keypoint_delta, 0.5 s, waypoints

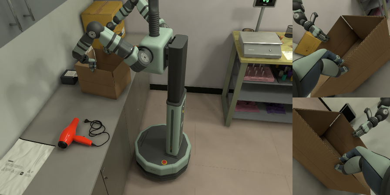R -329 854 1581, 0 100 0, -35 0 -94, 0, tips 13 31 105, 18 43 106, 4 43 104, -11 43 102. L -414 853 1335, 1 100 -1, -35 0 -93, 0, tips 14 -32 104, 19 -43 105, 4 -44 105, -10 -44 102. Base. Camera 1895, -3 64 76, 100 4 0

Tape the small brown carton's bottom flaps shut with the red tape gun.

R502502500499500500499500500t502514495i499495499m500497499r501495498 L500502500501499499501499499t501486495i498509496m500501499r500503499 B500500500
